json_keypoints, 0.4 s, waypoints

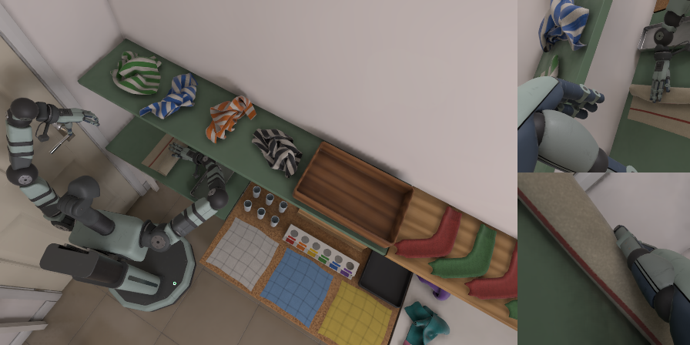R 528 -136 -9, 16 48 -86, 27 82 51, 24, tips 47 88 61, 23 121 81, 4 129 86, -15 120 84. L 347 103 462, 6 5 -100, -66 76 0, 81, tips 13 10 103, 18 -89 104, 3 -90 105, -11 -90 102. Base. Camera -144 -602 1431, 42 3 -91, 19 -98 6
{"right": {"points": [508.5, -193.6, 94.9, 521.5, -153.8, -19.7, 533.5, -117.9, 2.6], "thumb": [46.8, 88.3, 60.7], "index": [22.5, 120.9, 81.3], "middle": [3.6, 128.8, 85.6], "ring": [-14.5, 120.3, 83.9]}, "left": {"points": [339.3, 96.9, 581.8, 313.8, 140.8, 462.0, 379.7, 64.8, 462.4], "thumb": [12.6, 10.3, 103.3], "index": [17.7, -89.0, 104.3], "middle": [3.4, -89.5, 105.3], "ring": [-10.5, -90.1, 102.1]}, "base": [0.0, 0.0, 0.000]}

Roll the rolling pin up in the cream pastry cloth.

{"right": {"points": [515.4, -171.8, 93.8, 528.1, -134.0, -21.8, 541.0, -95.6, 1.6], "thumb": [47.8, 86.3, 63.7], "index": [22.5, 121.7, 80.5], "middle": [3.9, 128.3, 86.0], "ring": [-14.8, 123.4, 79.7]}, "left": {"points": [339.9, 97.1, 581.7, 314.2, 140.8, 461.8, 380.2, 64.8, 462.2]}, "base": [0.0, -0.2, 0.000]}
